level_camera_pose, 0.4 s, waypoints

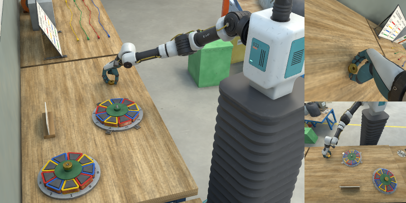R -229 1078 1762, 0 100 0, -92 0 40, 32, tips 15 20 124, 24 70 125, 6 66 126, -10 40 66, -22 39 60. Base. Camera 1093, 0 57 82, 100 0 0
R443770691500600500408500540032t500500500i500500500m500500500r500500500l500500500 B500500500

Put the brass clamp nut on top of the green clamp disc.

R443768690500600500408500540014t500512498i500493499m500496498r500500495l502500495
